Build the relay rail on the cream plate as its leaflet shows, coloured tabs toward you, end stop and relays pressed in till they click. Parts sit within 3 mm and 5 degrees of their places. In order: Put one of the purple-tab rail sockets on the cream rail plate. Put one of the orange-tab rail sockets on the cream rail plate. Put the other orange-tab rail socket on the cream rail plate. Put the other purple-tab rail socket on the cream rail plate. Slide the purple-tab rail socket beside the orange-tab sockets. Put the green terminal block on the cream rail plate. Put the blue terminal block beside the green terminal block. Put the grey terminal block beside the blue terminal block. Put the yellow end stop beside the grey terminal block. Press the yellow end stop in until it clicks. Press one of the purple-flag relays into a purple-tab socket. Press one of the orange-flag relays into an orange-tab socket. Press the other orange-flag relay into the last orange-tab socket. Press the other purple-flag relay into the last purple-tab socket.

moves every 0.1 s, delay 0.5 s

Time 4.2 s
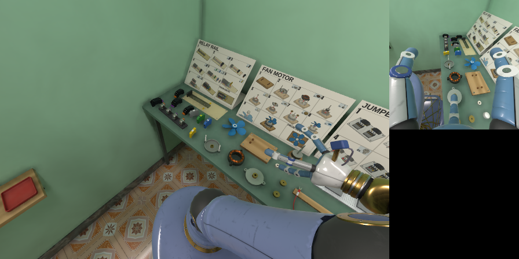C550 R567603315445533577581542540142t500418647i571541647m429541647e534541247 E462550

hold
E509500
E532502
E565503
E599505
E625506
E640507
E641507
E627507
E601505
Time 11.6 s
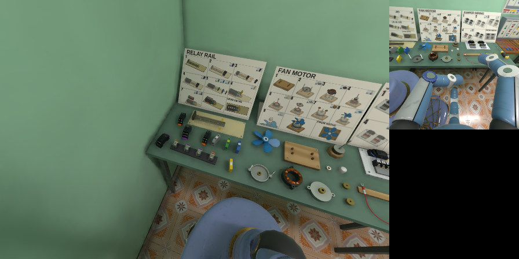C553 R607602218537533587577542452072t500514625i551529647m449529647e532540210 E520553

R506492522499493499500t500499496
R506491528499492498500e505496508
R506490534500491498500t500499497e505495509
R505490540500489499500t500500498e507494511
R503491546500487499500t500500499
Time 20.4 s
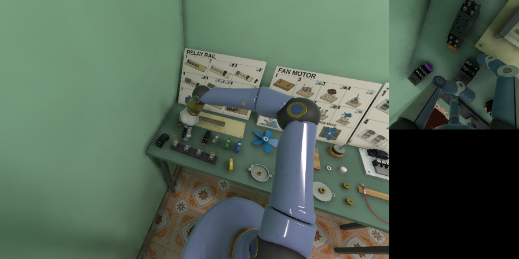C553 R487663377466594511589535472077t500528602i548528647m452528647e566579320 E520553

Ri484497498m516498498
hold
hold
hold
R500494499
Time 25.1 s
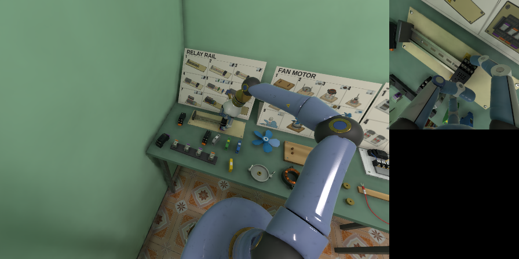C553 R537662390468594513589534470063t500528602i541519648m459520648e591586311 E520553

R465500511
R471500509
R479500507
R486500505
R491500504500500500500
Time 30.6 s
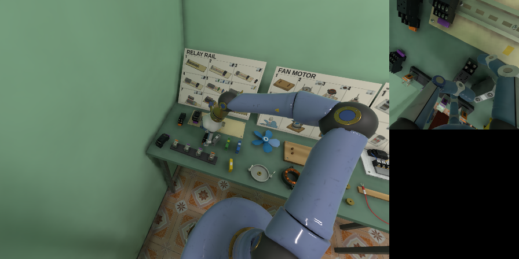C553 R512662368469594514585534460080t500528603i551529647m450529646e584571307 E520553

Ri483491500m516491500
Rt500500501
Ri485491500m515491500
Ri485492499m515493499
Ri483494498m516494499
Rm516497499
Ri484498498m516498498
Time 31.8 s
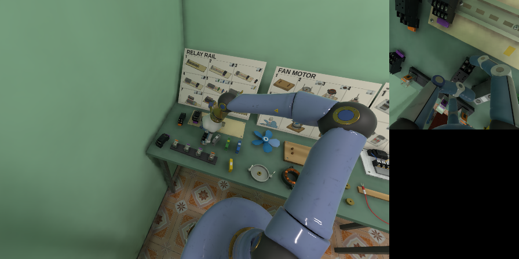C553 R512663368469594514585534460063t500528603i540519648m459519648e584571308 E520553

R511464507500497500500
R527468517500494500500
R544479527499490501500
R554491533499488501500
R554499532500489500500
R545511527500490500500
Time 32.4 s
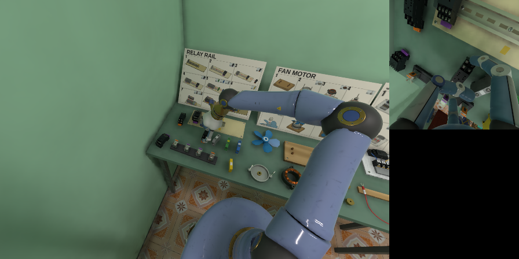C553 R513657368469594514586534461063t500528603i541519648m459519648e585569305 E520553

R534522521500493500500
R520528513500496499500
R509527506501498499500
R503520502
R501512500
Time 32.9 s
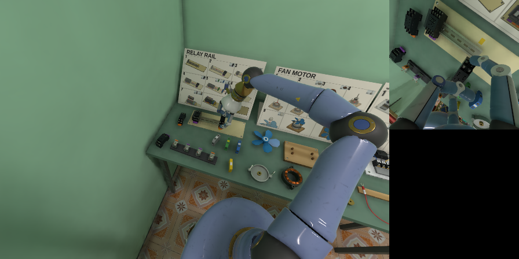C553 R535647381467594509591534475063t500528603i541519648m459519648e593578305 E520553

R500506499
hold
hold
hold
hold
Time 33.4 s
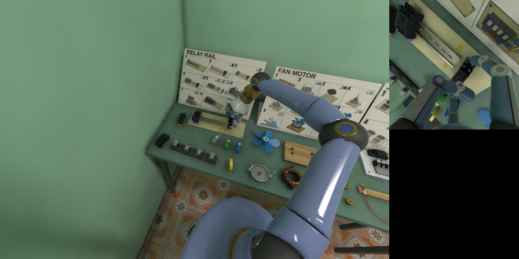C553 R545659387467594506592534482063t500528603i541519648m459519648e595588309 E520553

R499502501500501501500
R497505502500502501500
R495506502
R494504502
R493502502
R493501502
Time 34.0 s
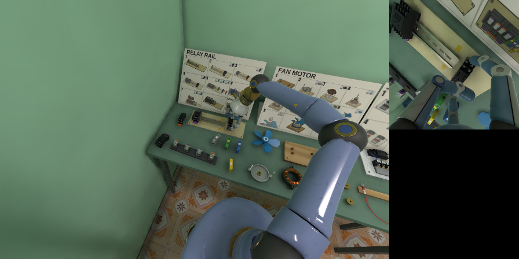C553 R545660387467594506592534482063t500528603i541519648m459519648e595588309 E520553

R494501500
R496501499500501501500
R496501499500505501500
R496501501500509500500
R494501502500509500500
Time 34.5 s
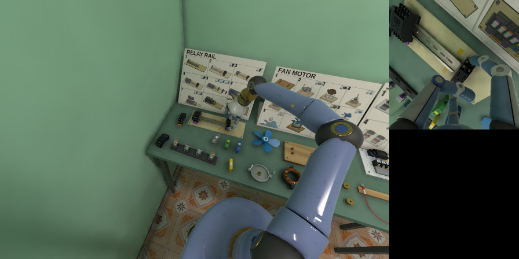C553 R542662388466594507592534480063t500528603i541519648m459519648e594590311 E520553

R492501503500508500500
R489501504
R485501505
R476501508
R467501511
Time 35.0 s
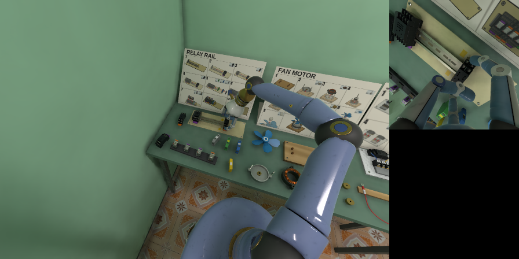C553 R540662388467594509590535474063t500528603i541519648m459519648e594588311 E520553

R460501513
R459501514
R462501513
R468501511
R476501507
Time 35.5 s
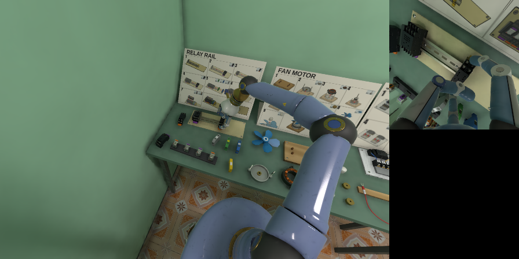C553 R533662391468594511588534468063t500528603i541519648m459520648e589588314 E520553

R483501505
R488501504
R492501503
hold
hold
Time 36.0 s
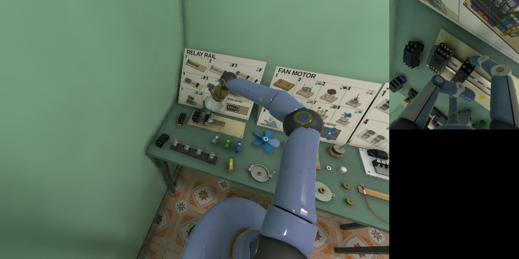C553 R514662398468594511588534468063t500528603i541519648m459520648e574590322 E520553

R499501500
hold
hold
hold
Ri514508500m486508500
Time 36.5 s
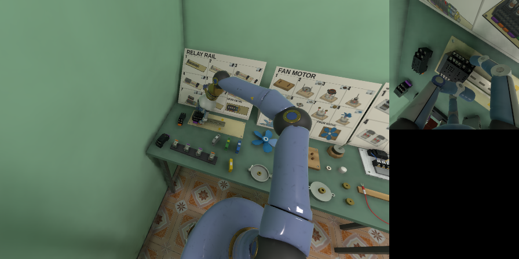C553 R509662400467594511588534468063t500528603i541519648m459520648e570592324 E520553

Ri518511499m482511499
Ri519511499m481510499
Ri507505499m493505499
Ri497501499m504500499
Ri493499500m507499500
Ri494499500m506499500
Rt500500499
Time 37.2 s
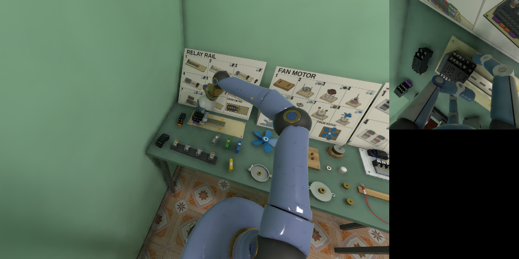C553 R508663400467594511588535468077t500528603i550525648m450526648e570592324 E520553

hold
hold
R500495500
R499488500t500500501
R497477500
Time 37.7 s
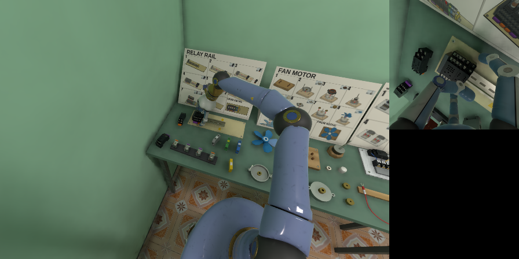C553 R508663400467594512588535468082t500528603i552529647m448529647e570592324 E520553

R492470499
R478474497500499501500
R463484496500497501500t500500499
R457493496500496501500
R460498496501497501500
R469501497501498501500
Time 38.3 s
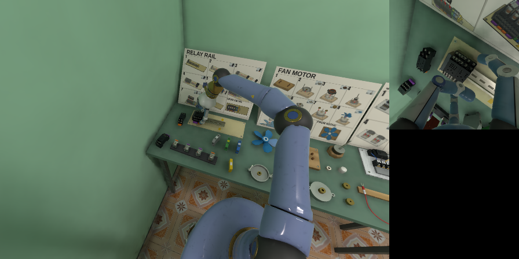C553 R508658400467594512588535468081t500528603i551529647m449529647e569590323 E520553

R476503498
R485505498500499501500t500500501
R493505499
R499503500
hold
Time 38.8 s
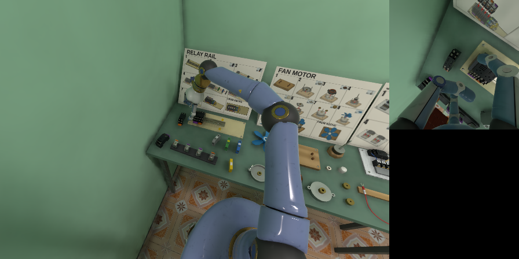C553 R491650398465593511589536472081t500528602i551529647m449529647e559587325 E520553

Rt500500499
hold
hold
R499504500
R497509501
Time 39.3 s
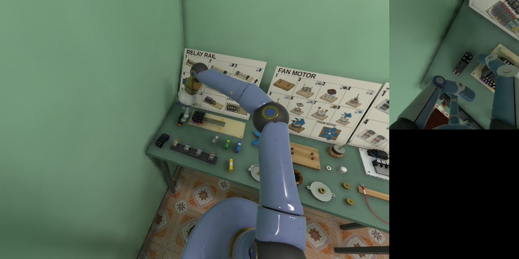C553 R484652398464593510589537474081t500528603i551529647m449529647e554589326 E520553

R495515502t500500501
R493518502
R493518502
R495514501
R497510501t500500499
R497506501
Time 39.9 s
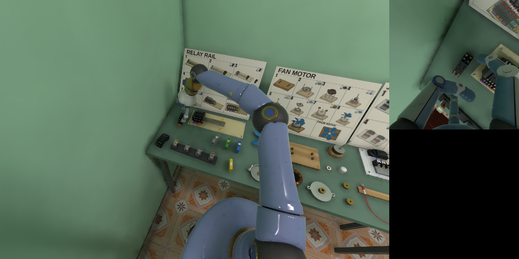C553 R483654398464593510589537474081t500528602i551529647m449529647e554590327 E520553

hold
hold
Rt500500501
hold
R500500500
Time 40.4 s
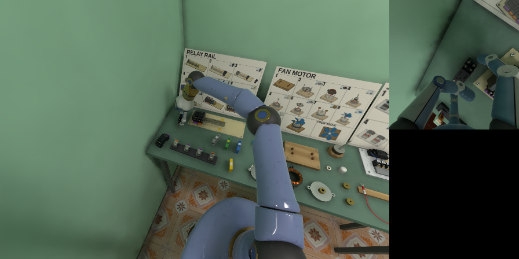C553 R480662399464593510589537474081t500528603i551529647m449529647e551595328 E520553

hold
hold
Rt500500499
Ri491496500m509495500
Ri482490499m518490499
Ri483491499m517490499
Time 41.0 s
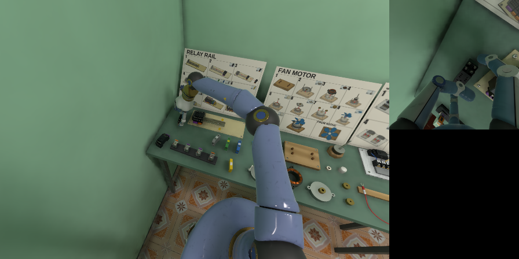C553 R480663399464593510589537474081t500528603i551529647m449529647e551595328 E520553

Ri487493499m514492499
Ri483493498m517493498
Ri483495498m517496498
Rm516498498
Ri484498498
hold
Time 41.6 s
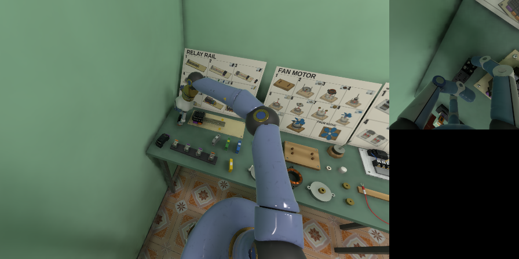C553 R480663399464593510589537474065t500528602i541521647m459521647e551595328 E520553

hold
R500493500
R501485499
R505473499
R513464498
R533468495500498500500
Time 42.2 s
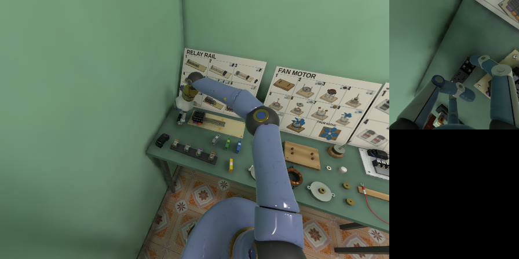C553 R480663399464593510589537474063t500528602i541519647m459519647e551595328 E520553

R552477491500497500500
R564489489500497500500
R567496488499497500500e550489481
R568500488499497500500
R568500489499497500500
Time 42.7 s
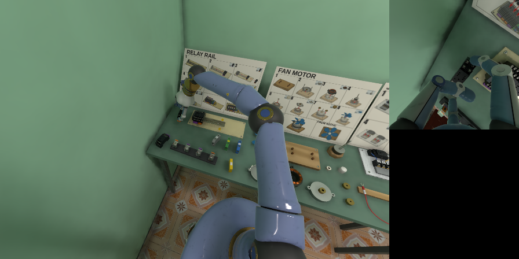C553 R482653399464593511589537474063t500528602i541519647m459519647e553590327 E520553

R567500489499497500500
R563503489499497500500
R553512490499497500500
R540521493
R523526496499499500500
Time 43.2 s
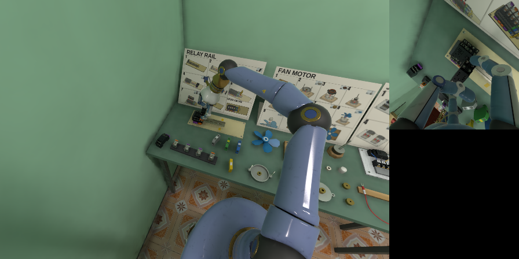C553 R513647393464593509590537478063t500528602i541519647m459519647e577583318 E520553

R510526498
R503520500
R501513500
hold
hold
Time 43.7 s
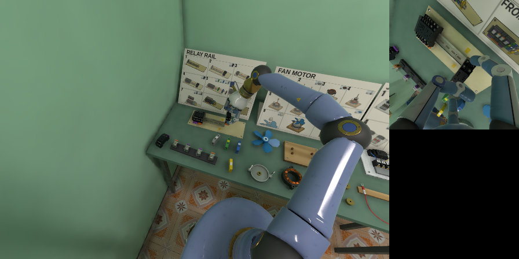C553 R544653387463593507591537482063t500528602i541519647m459519647e596587308 E520553

R500500500
R500500500
hold
hold
R498502501
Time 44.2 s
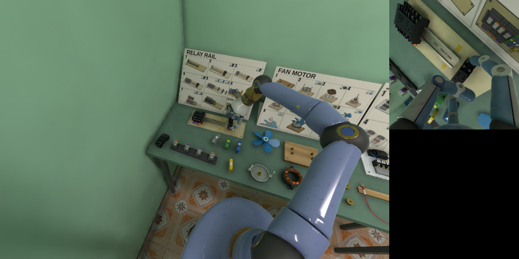C553 R545660387463593507591537482063t500528602i541519647m459519647e597590308 E520553

R496505502
R494506502
R493505502
R493502502
R494501502
R496500500
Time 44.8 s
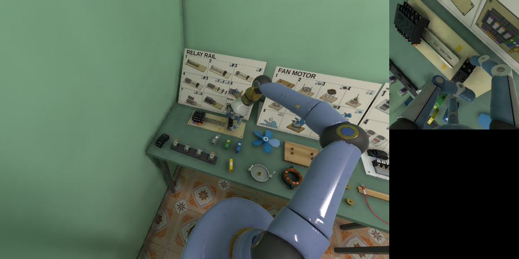C553 R545661387463593507591537482063t500528602i541519647m459519647e597591309 E520553

R497500499500501499500
R496501499500505500500
R495500500500509500500
R494500502500510500500
R492500504500508500500
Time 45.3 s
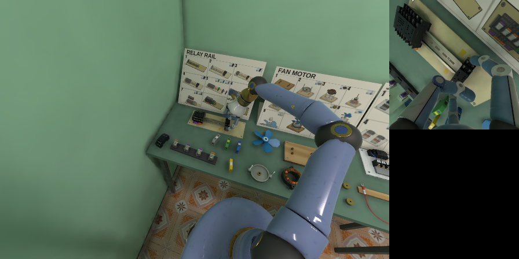C553 R542663388463593507591537482063t500528602i541519647m459519647e595591311 E520553

R491500504
R488500504500502500500
R481500506
R472500509
R467500511
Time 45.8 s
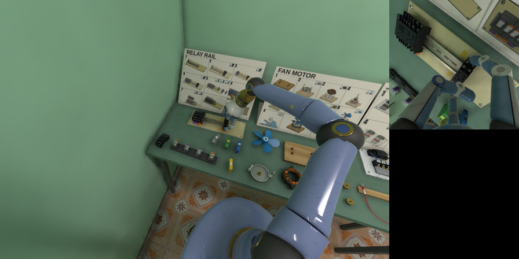C553 R539663389465593511589537471063t500528602i541519647m459519647e594589310 E520553

R466500511
R470500510
R475500508
R482500506
R488500504
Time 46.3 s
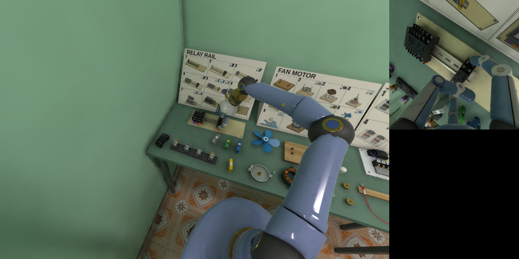C553 R531663392465593512588537469063t500528602i541519647m459519647e589589314 E520553

R492500503
R494500502
R497500501
hold
hold
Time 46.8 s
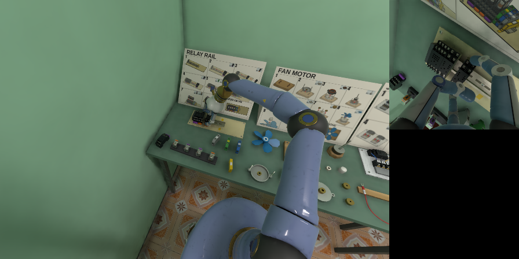C553 R516663397465593512588537469063t500528602i541519647m459519647e578591321 E520553

Ri510506500m490506500
Ri518510499m482510499
Ri518511499m481510499
Ri509507499m490507499
Ri498501500m502501500
Ri493499500m507499500
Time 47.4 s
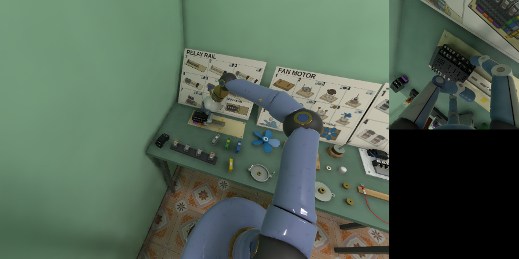C553 R514663398465593512588537469063t500528602i541519647m459520647e576591322 E520553

hold
Rt500499497m504499500
Rt500499496i498500500m502500500
hold
hold
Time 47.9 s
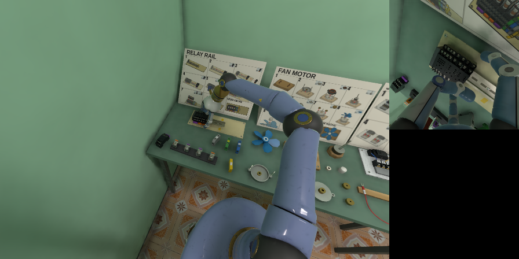C553 R514663398465593512588537469089t500528602i557530647m443530647e576591322 E520553

hold
R500495500
R499488500t500500501
R498477498
R493470495
R478474485500502500500t500501502
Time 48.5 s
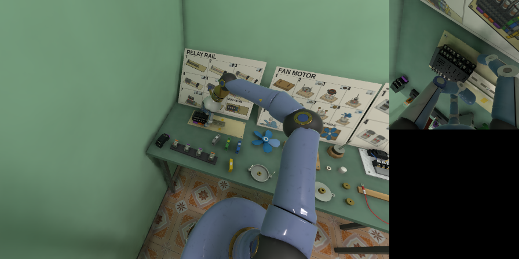C553 R514663398465593512588537469080t500527598i550529647m449529647e576591322 E520553

R462484474500505499500
R453493467499506499500t500501502
R450497465499506499500t500500502
R449500465499507499500
R449500465500507499500t500500501
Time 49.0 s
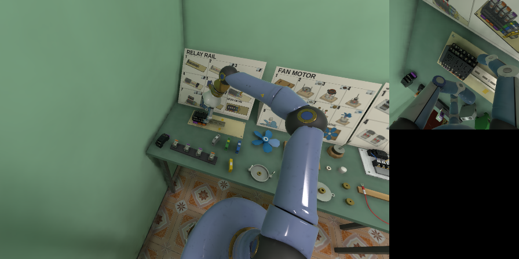C553 R510652395465593513587537468080t500527599i550529647m449529647e575585320 E520553

R452500467500506499500
R456499469499505499500
R462500473499505500500
R467500477500504500500
R474501482500503500500
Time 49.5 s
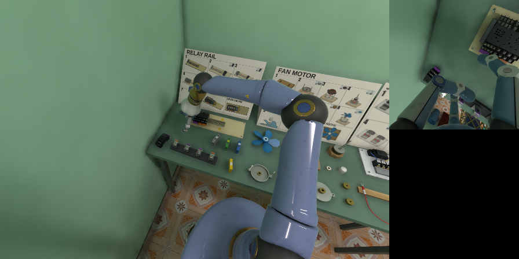C553 R486650379468594516584535458080t500528602i550529647m449529647e566575318 E520553

R480503486500502500500
R488505492500502500500
R495506496
hold
hold
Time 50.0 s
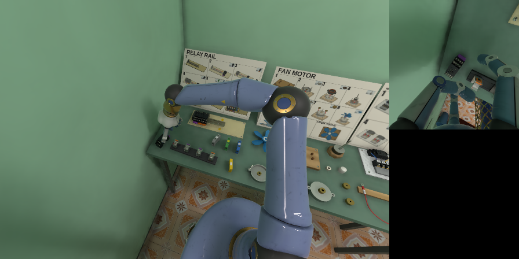C553 R465650365471594518580534451081t500528602i550529647m449529647e551567316 E520553

hold
hold
R500500500
hold
hold
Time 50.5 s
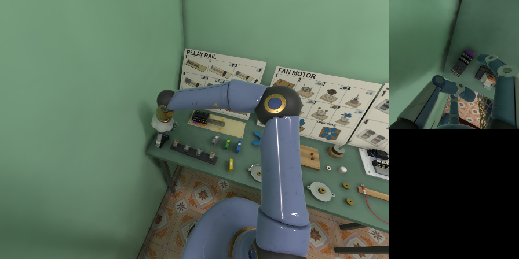C553 R461652362471594519579534449081t500528602i550529647m449529647e546567316 E520553

R498504501
R496508502
R494514503
R494518503
R494517503500499500500
R496514503
R497510502
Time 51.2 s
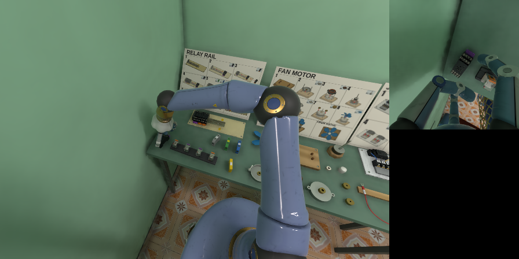C553 R460654363471594519579535449081t500528602i550529647m449529647e546567316 E520553

R497506501
R499503500
hold
hold
hold
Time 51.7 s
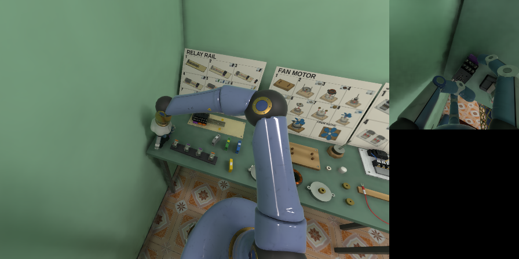C553 R457662364471594518580534450081t500528603i550529647m449529647e543572319 E520553

hold
Ri483490500m517490500
hold
Ri484491499m516491499
Ri483492498m516492498
Ri482494497m518494497
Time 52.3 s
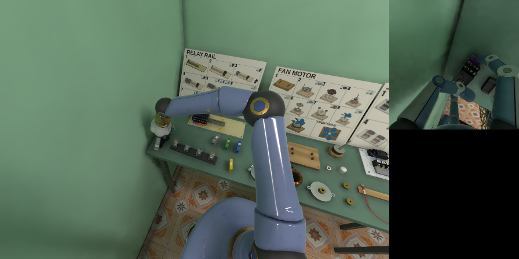C553 R457663364471594518579534450081t500528602i550529647m449529647e542573320 E520553

Rm518496497
Ri483498497
Ri483498498
hold
hold
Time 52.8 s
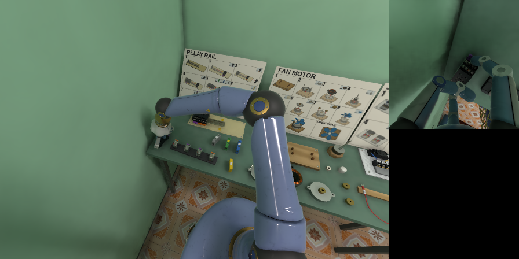C553 R457663364471594518579534450064t500528602i541520647m459520647e542573320 E520553

hold
R500493500
R501485500500501500500
R505473501500505500500
R512464502500510500500
R527468505500522500500
